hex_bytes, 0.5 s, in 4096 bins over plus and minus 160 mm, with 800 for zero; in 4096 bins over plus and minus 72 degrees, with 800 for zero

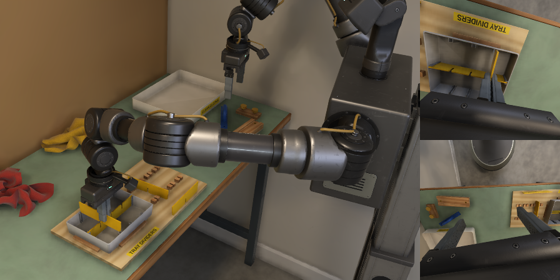R 117 682 1363, 0 100 0, -34 0 -94, 110. L -227 903 996, 0 100 0, -51 0 -86, 2. Camera 990, 3 54 84, 100 -6 0

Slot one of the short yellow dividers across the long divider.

8008008008008008000007FC8018A8800800800FFF
